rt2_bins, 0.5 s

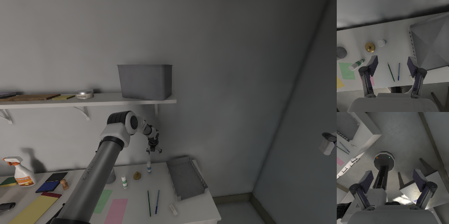R 564 -246 642, 0 0 -100, 0 -100 0, 96. L 674 489 247, 20 14 -97, 44 -89 -4, 74. Camera 137 49 858, 80 47 -36, 51 -86 0

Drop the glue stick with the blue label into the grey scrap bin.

0 128 128 128 128 128 128 0 130 171 63 122 124 138 57
